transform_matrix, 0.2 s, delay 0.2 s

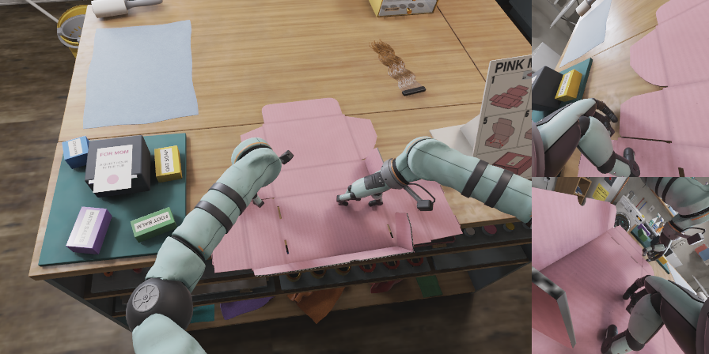R 589 -61 861, 1 -1 -100, 14 99 0, 30, tips 12 10 91, 13 68 91, 5 37 63. L 632 189 866, -22 -21 -95, -68 -67 31, 30, tips 12 -10 91, 13 -69 91, 5 -37 63. Base. Camera 223 208 1606, 53 -8 -84, -13 -99 1
right matrix: -0.991 0.136 0.009 0.589 0.136 0.991 -0.006 -0.061 -0.009 -0.005 -1.000 0.861; gripper: 0.030; thumb: 0.012 0.010 0.091; index: 0.013 0.068 0.091; middle: 0.005 0.037 0.063
left matrix: 0.698 -0.681 -0.220 0.632 -0.716 -0.666 -0.211 0.189 -0.002 0.305 -0.952 0.866; gripper: 0.030; thumb: 0.012 -0.010 0.091; index: 0.013 -0.069 0.091; middle: 0.005 -0.037 0.063
base: 0.000 0.000 0.000

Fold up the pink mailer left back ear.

right matrix: -0.991 0.135 0.002 0.588 0.135 0.991 -0.001 -0.061 -0.002 -0.001 -1.000 0.851; gripper: 0.032; thumb: 0.015 0.008 0.092; index: 0.012 0.070 0.093; middle: 0.005 0.037 0.062
left matrix: 0.698 -0.681 -0.223 0.633 -0.716 -0.665 -0.213 0.180 -0.004 0.308 -0.951 0.864
